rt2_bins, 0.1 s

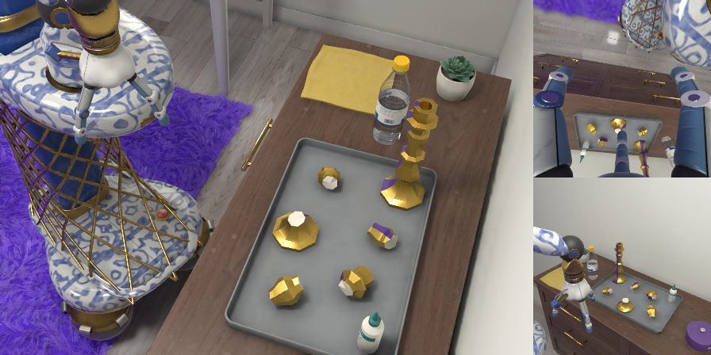R 349 -90 1047, 0 0 -100, 0 100 0, 142, tips 0 -82 147, 71 41 147, -71 41 147. Base. Camera 1071 -503 1835, -42 47 -77, 74 67 0

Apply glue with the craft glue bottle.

0 128 128 128 128 128 128 0 128 128 128 128 128 128 128 128 128 143 113 128
